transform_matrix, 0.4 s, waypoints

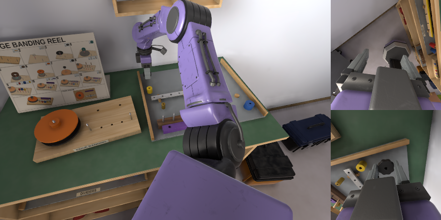R 485 -618 863, 0 0 -100, 60 -80 0, 44. L 428 276 950, 0 0 -100, 0 -100 0, 94. Base. Head -62 51. Camera 86 -68 1384, 30 -56 -78, -88 -47 0
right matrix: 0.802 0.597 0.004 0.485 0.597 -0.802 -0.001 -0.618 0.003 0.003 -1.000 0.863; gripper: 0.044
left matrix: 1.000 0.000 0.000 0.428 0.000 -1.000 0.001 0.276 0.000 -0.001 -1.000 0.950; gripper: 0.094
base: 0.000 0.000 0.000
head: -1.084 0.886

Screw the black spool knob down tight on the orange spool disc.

right matrix: 0.505 0.863 -0.002 0.509 0.863 -0.505 0.001 -0.466 0.000 -0.002 -1.000 0.900; gripper: 0.034
left matrix: 1.000 0.000 0.001 0.428 0.000 -1.000 0.000 0.277 0.001 0.000 -1.000 0.950
